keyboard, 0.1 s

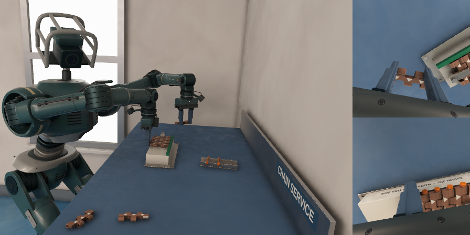R -109 390 1174, -1 100 0, 7 0 100, 0. L 61 333 1347, 0 100 0, -79 0 -61, 47. Base. Camera 446, 1 23 97, 100 -5 0

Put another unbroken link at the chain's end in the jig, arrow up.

R> a4 r10 s3 e2 L> s1 x10
